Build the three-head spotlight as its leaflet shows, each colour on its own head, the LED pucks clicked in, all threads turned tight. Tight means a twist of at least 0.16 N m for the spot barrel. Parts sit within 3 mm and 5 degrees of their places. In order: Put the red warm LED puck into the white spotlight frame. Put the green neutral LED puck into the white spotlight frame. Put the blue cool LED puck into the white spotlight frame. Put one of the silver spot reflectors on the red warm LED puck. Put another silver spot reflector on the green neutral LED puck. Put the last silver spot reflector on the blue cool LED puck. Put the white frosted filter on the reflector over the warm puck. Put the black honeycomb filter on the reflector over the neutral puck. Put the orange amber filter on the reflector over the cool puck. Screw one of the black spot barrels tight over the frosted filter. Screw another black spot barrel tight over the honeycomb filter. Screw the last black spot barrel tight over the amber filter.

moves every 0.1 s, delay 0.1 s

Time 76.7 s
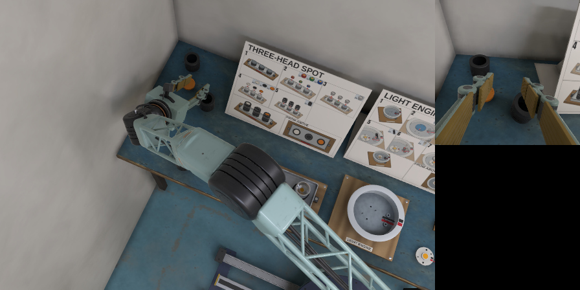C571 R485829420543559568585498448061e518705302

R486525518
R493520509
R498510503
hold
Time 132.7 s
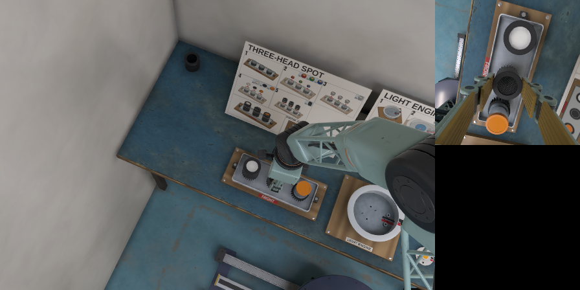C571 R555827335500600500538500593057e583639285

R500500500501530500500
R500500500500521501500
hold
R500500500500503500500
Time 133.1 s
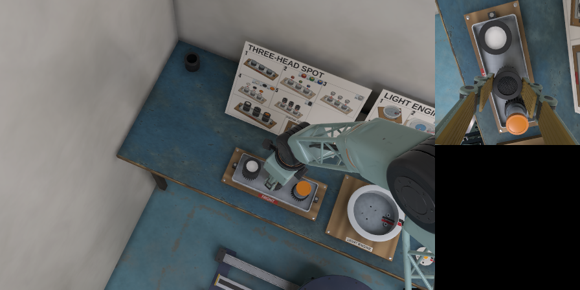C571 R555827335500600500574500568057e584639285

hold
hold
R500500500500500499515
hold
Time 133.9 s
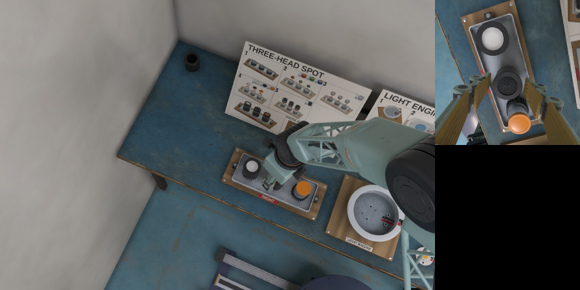C571 R555827335500600500575500566072e583639285

R499496501500497500500
R498487502500492500500
R493479506500485500508
R483475515499477499500
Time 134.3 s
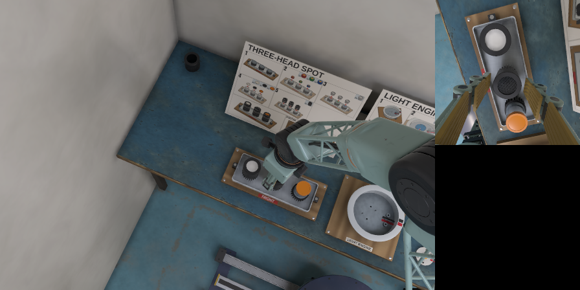C571 R554824335500600500570500571072e584638284

R472478524498471498500
R463487532498469497500
R459496536499469497500
R458502539499471497500
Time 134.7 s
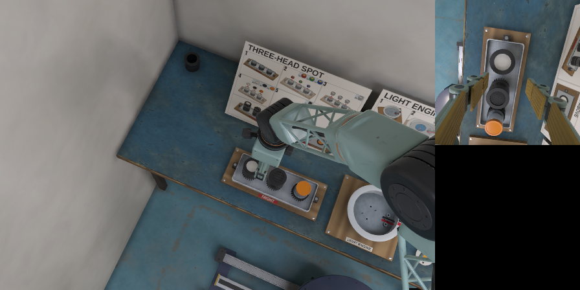C571 R542816346503600498536500593080e581639283

R460503541500472497500
R463504544501472498500
R465505546502472498500
R468505548502473498500
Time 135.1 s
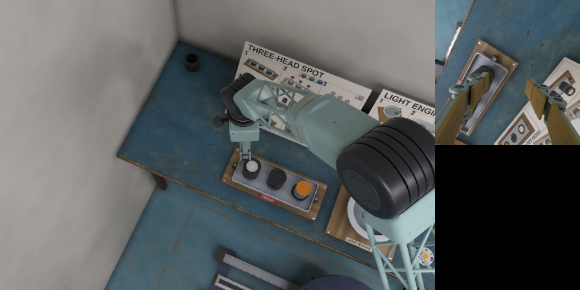C571 R526816363509600499495502600080e569650292

R469505549503473498500
R471505550503472498500
R473505550504472499500
R474505552504472499500
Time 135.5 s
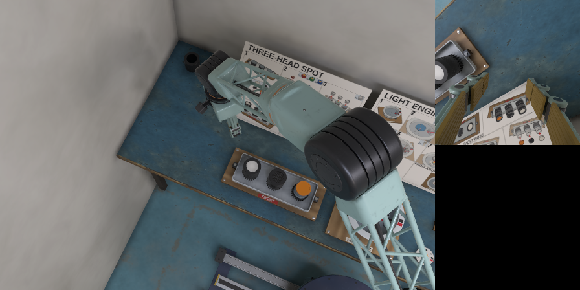C571 R514818384513599503457503590080e560663302

R475504552505473499500
R475505553505473499500
R476505552506473499500
R476505554506472500500
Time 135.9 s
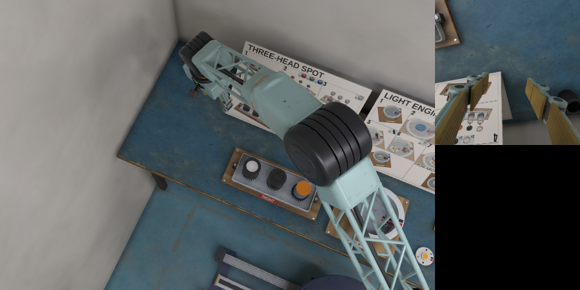C571 R504819405512599510425502566080e554676311

R476505553506472500500
R476505554506472500500
R476507553506472501500
R476510553507471501500
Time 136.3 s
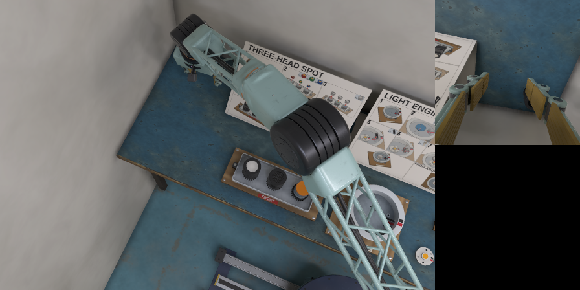C571 R494821427508598518405502532080e550691320

R477512551507470502500
R478515547506470502500
R484517539505474502500
R489518525505481503500
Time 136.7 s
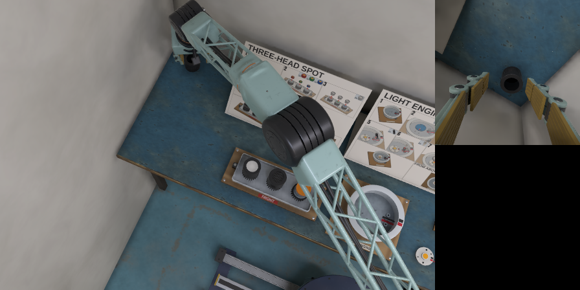C571 R485826446499597524400501490080e548709330

R495513513504489503500
hold
R500503501502499501500
R500500500
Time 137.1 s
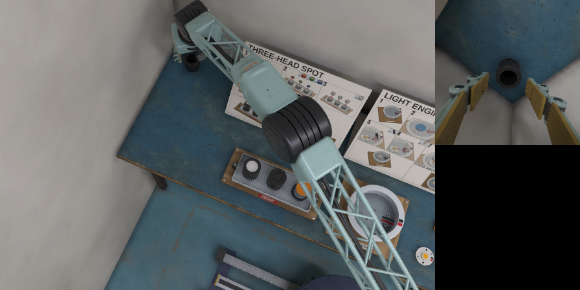C571 R483830451494596526403500477080e549716333

hold
R500502501
R500506500
R500512500
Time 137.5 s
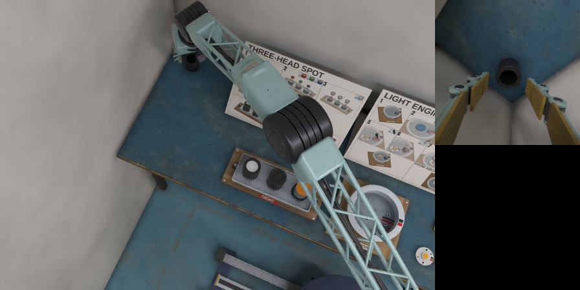C571 R483830451494596527403500477080e549714333

R499516500
R499516500
R500512500
R500506500500500500460
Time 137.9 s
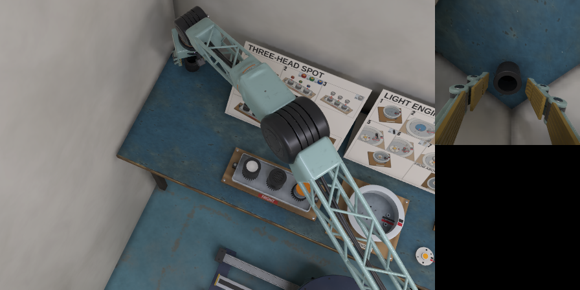C571 R483837451494596527403500477080e548717334

R500502501500500500460
R500501500500500500460
R500501500500500501460
R500500500500500501460
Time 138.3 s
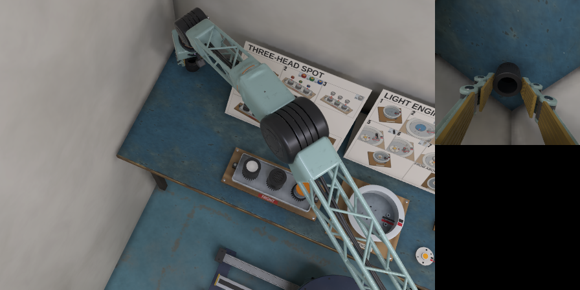C571 R483838451494596527403500477057e548718334

R500501500500500500490
R500501500500500500490
R500501500500500500490
hold
hold
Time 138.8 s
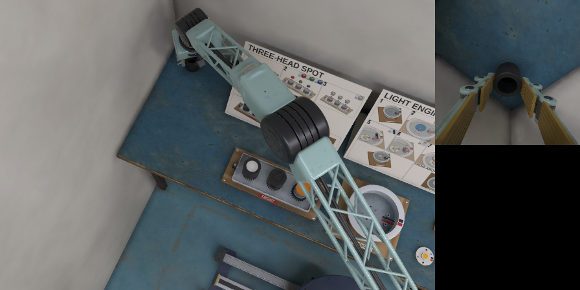C571 R483838451493596527403500477057e548718334

hold
R501492497500494500500
R503483491500487500500
R509474478500480501500
R514475466499476501500
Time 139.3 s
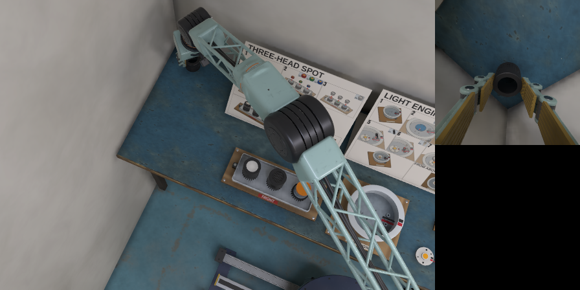C571 R484833448490596527406500465057e550713333

R518479456499473500500
R520483450498472499500
R522488447497471499500
R524489447496472499500
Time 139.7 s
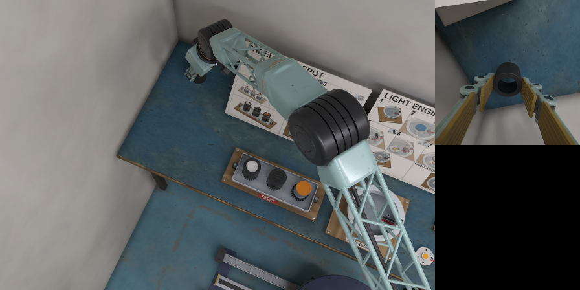C571 R491826430480595524427502432057e559688324

R527490448496472499500
R529491450496472498500
R531490451496472498500
R532490453496472498500
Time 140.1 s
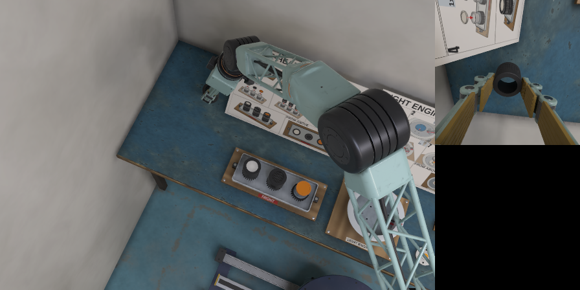C571 R502822409474595515459503409057e568671315

R535490454496471499500
R536491454497471499500
R537491455497472499500
R538491456497472499500
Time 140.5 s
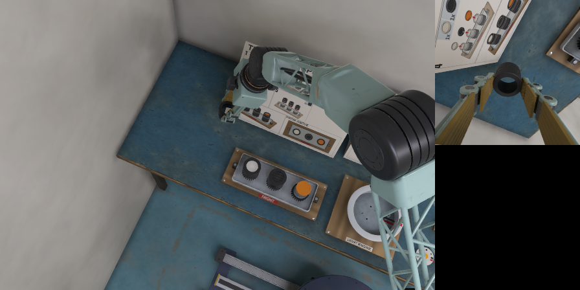C571 R517818389471596503498503400057e578659309

R538491458497472498500
R539491458497472498500
R539490457497472498500
R540490458497472498500
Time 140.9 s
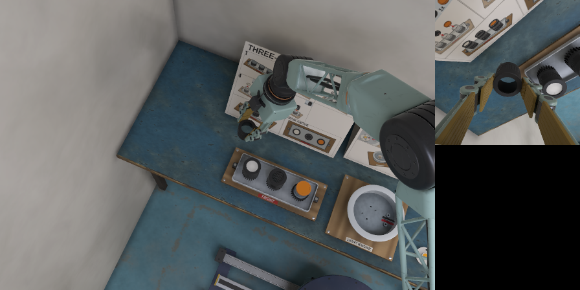C571 R533814371473596492537503407057e587650302

R540491458497472498500
R540491458497472498500
R540491458498472498500
R540491458498471498500
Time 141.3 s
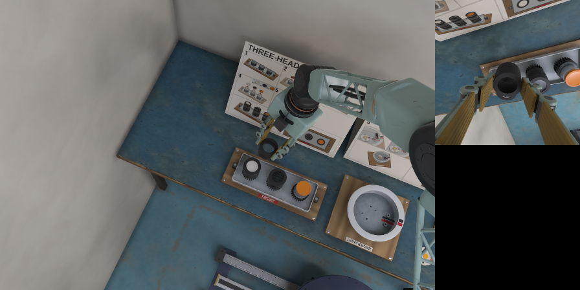C571 R549810354478596483570503429057e595642295

R540493458498470498500
R540495458498470497500
R539499460498470497500
R536503464498469497500
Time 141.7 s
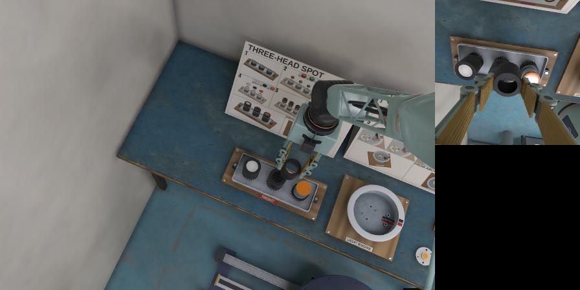C571 R566808336488596476593503463057e601635287

R526508474498475497500
R515511485498483498500
R506509494499490498500
hold
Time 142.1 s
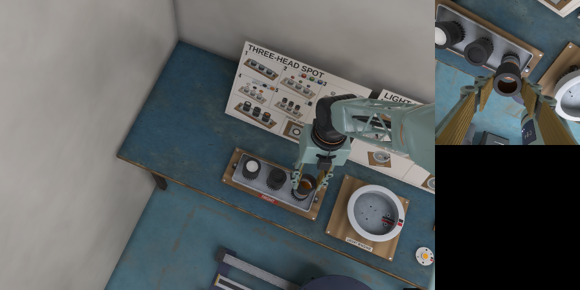C571 R575811326497596473600501494057e601633284

hold
hold
R500506500
R501512500
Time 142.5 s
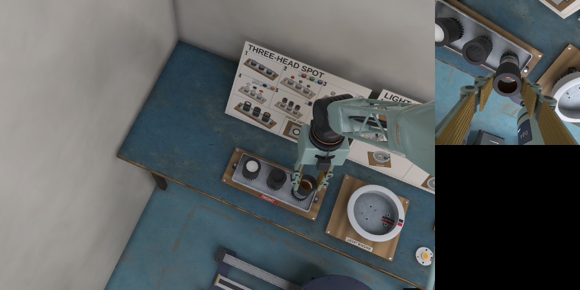C571 R575812326499596473600500496057e600634285

R501517500
R500518500
R500521500
R500522500
